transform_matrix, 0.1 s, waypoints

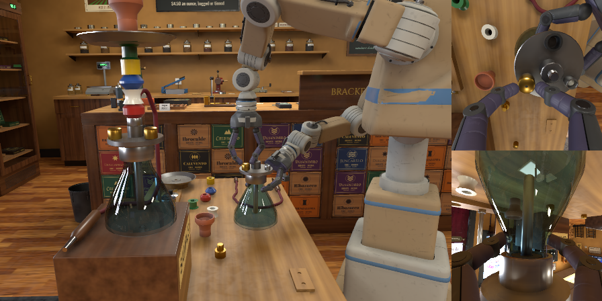R 402 138 120, 30 83 -47, -94 34 0, 49, tips 0 -32 146, 0 33 146. L 421 176 210, 0 0 -100, -84 -55 0, 20, tips 0 19 146, 0 -18 147. Base. Camera -4 1048 462, 48 -85 -22, -87 -49 -1
right matrix: -0.159 -0.940 0.303 0.402 -0.437 0.342 0.832 0.138 -0.885 0.000 -0.466 0.120; gripper: 0.049; thumb: 0.000 -0.032 0.146; index: 0.000 0.033 0.146
left matrix: 0.547 -0.837 0.004 0.421 -0.837 -0.547 0.001 0.176 0.002 -0.004 -1.000 0.210; gripper: 0.020; thumb: 0.000 0.019 0.146; index: 0.000 -0.018 0.147
base: 0.000 0.000 0.000

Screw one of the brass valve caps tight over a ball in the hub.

right matrix: -0.168 -0.935 0.313 0.402 -0.438 0.355 0.826 0.138 -0.883 0.002 -0.469 0.117; gripper: 0.034; thumb: 0.000 -0.009 0.138; index: 0.000 -0.002 0.135
left matrix: 0.916 -0.401 0.002 0.422 -0.401 -0.916 0.000 0.177 0.002 -0.001 -1.000 0.214; gripper: 0.019; index: 0.000 -0.017 0.147
